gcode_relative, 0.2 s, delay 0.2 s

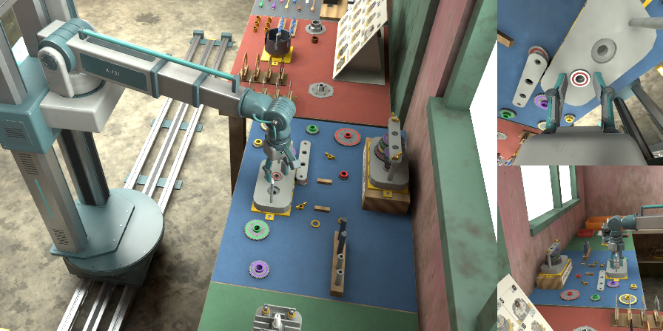R 694 -156 49, 0 0 -100, -77 -64 0, 45. Camera 788 -1183 1134, -12 69 -72, 99 17 0

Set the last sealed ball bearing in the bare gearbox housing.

G91 G1 X6.0 Y7.6 Z40.7 A-0.5 B-0.1 C-5.1 S47.8
